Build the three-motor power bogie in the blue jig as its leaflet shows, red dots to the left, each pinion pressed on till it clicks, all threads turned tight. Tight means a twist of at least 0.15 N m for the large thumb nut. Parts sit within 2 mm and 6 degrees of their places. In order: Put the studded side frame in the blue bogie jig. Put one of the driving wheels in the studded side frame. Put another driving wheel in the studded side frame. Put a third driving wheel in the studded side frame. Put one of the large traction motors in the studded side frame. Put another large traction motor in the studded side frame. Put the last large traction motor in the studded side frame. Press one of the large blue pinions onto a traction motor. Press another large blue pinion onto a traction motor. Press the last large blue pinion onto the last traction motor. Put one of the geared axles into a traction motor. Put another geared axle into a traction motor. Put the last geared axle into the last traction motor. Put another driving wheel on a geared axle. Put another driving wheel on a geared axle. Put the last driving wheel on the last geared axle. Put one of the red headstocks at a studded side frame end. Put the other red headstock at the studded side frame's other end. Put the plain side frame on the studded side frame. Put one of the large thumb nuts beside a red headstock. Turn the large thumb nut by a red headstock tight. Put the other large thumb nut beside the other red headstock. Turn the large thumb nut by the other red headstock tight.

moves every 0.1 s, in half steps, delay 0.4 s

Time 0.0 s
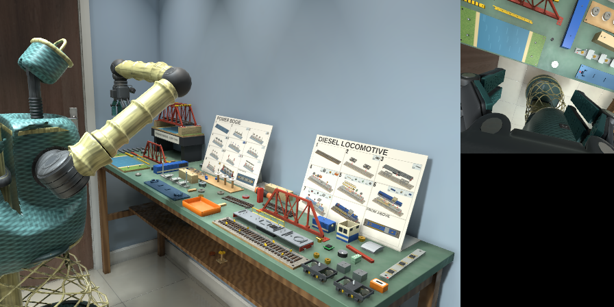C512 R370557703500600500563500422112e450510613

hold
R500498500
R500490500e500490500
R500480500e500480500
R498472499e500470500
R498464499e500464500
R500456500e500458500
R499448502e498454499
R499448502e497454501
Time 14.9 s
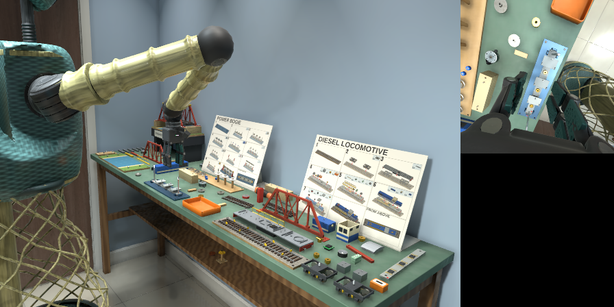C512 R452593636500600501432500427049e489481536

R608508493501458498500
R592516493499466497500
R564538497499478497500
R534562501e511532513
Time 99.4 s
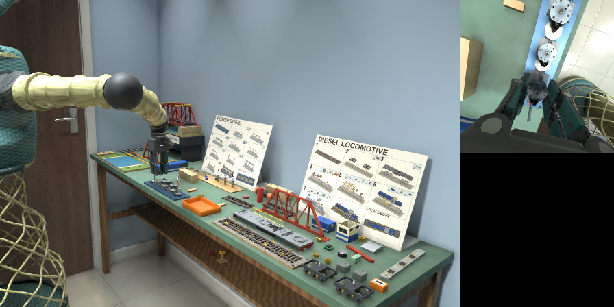C512 R425611652500600499421500439033e421515538

hold
hold
hold
R497502501
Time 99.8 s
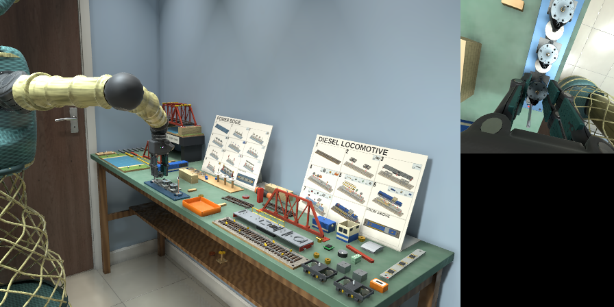C512 R425611652500600500421500439033e421515537

R496504502
R499508502
R499508502
R499506502
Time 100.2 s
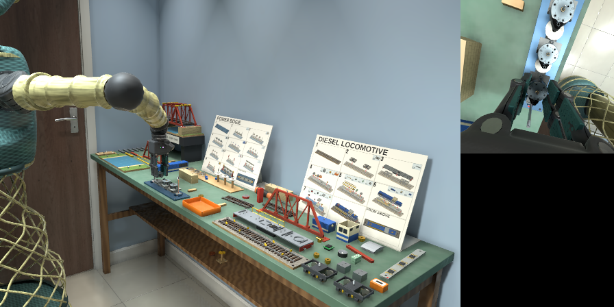C512 R425611652500600500421500439033e421515538

R499504502
R499504502
R498504499
R498504499
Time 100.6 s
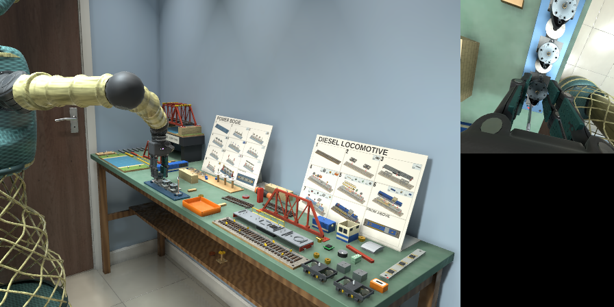C512 R425613652500600500421500439033e421515539

R498504499
R499504502
R499506502
R499506502
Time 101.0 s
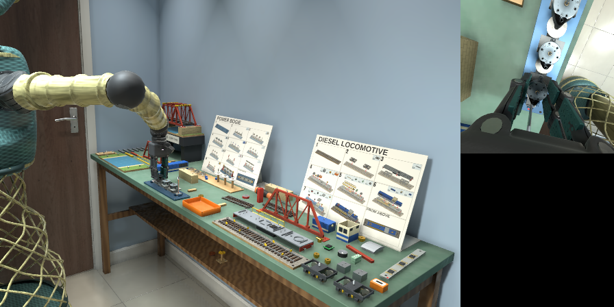C512 R425615652500600500421500439033e422514539

R498506499
hold
R499498502
R499498502
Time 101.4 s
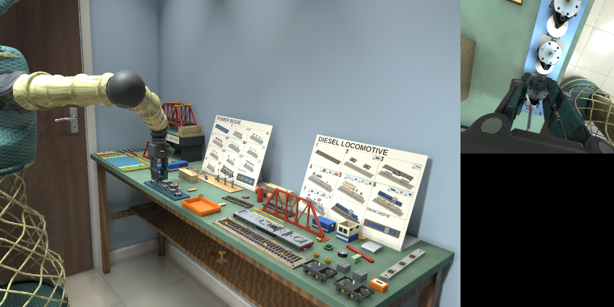C512 R425616652500600500421500439033e422514540

hold
hold
hold
hold
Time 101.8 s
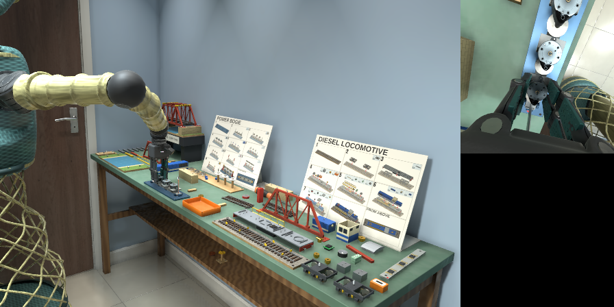C512 R425616652500600500421500439033e422514540

R500500500500500500510
hold
hold
hold
R497496501
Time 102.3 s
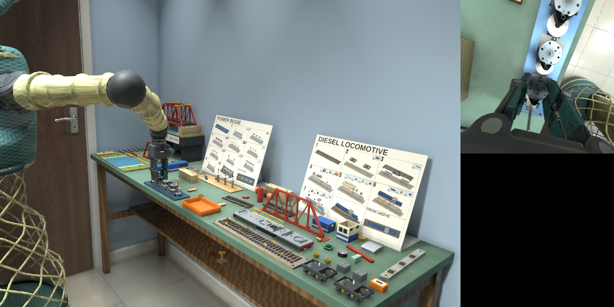C512 R425616652500600500421500439036e422514540

R497484501
R498466499
R500434500
R502408504500498500491
R520414514500492500500
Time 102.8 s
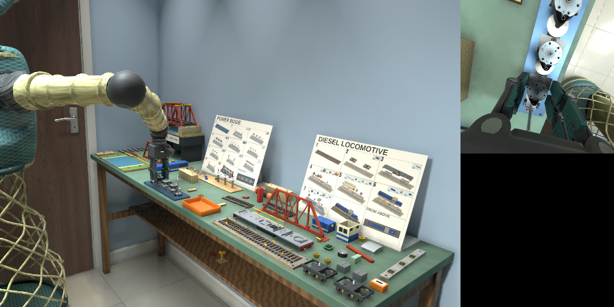C512 R425615652500600500421500439043e422514539

R541432528500486500500
R568462546498470499500
R590486561498452499500
R602496568500440500500
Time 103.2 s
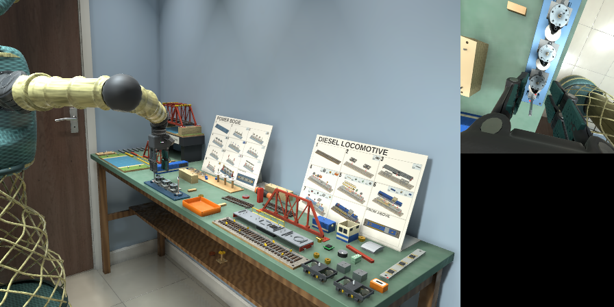C512 R426600652500600501422500438037e419516535

R604498569500434500500
R603498566501434498500
R605498567501434498500e524476595
R603500566501438498500
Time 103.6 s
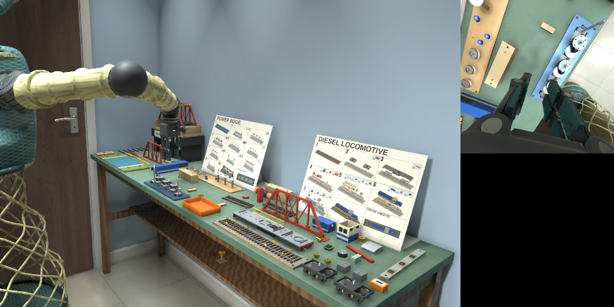C512 R442594663500600500442500419034e425500552

R599506564501444498500
R579524552502460497500
R554548535502478497500
R528572516501490498500
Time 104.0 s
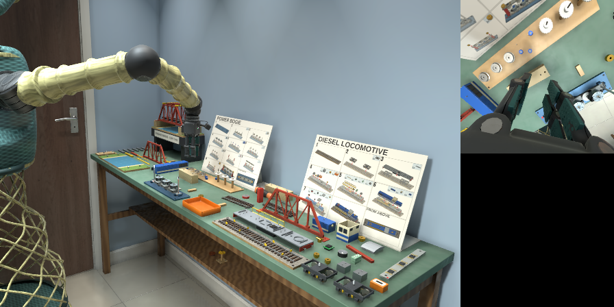C512 R468593680499600499493499400034e431493573

R510584503
R500574500
R498550499
R498524499
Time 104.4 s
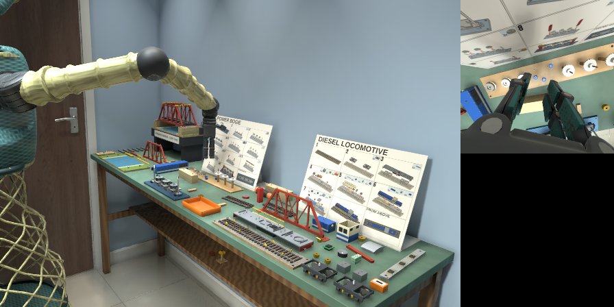C512 R480601688499600500513500401034e434496588

hold
hold
R498498499
hold
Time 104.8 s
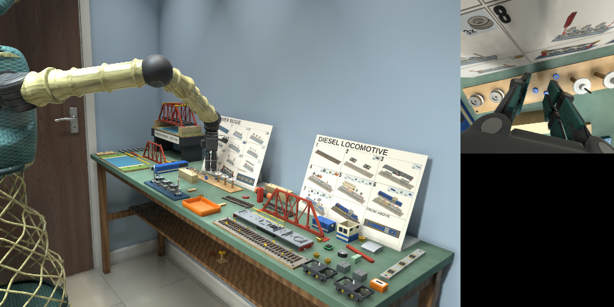C512 R481615688499600500514500401034e435501592

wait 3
R497498501
hold
hold
R485502498500480500500
R472508496500460500478
R473518494501464498500
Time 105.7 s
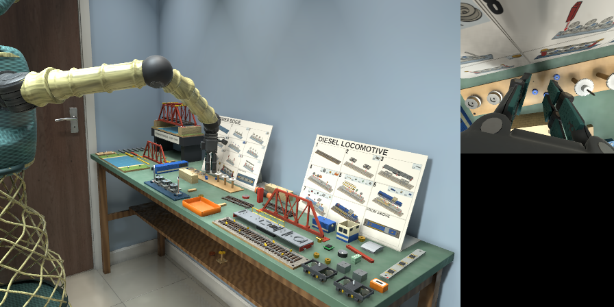C512 R480615688500600500514500401034e435501592

R480528495500476500500
R489528498500488500500
R496522502
R498512499
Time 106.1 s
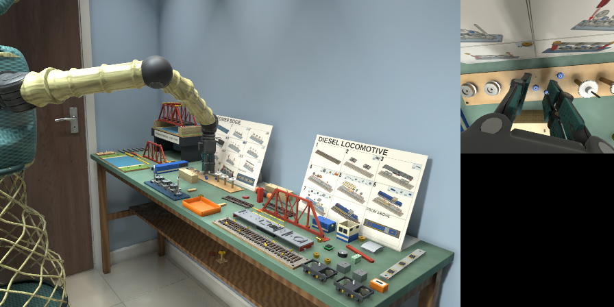C512 R476617687500600500534500406016e435501590

R498504499500500500488
hold
hold
hold
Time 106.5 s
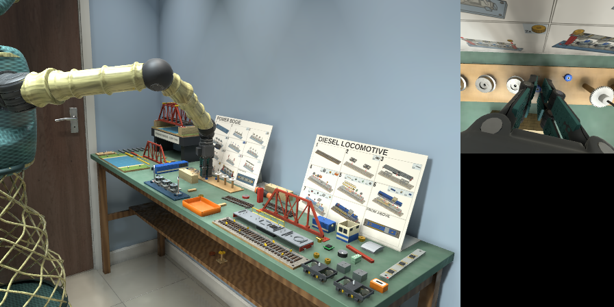C512 R475622687500600500539500408012e435503591

hold
hold
hold
hold
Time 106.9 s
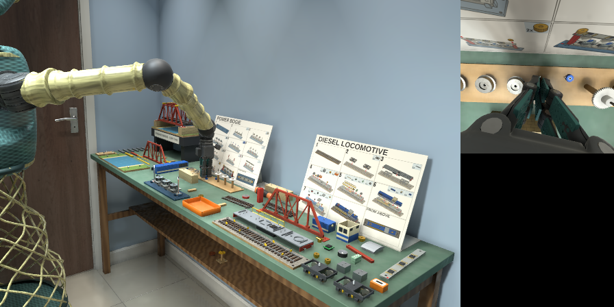C512 R475622687500600500539500408004e435503591

hold
R498484499
R498462499
R497426501
R496398500
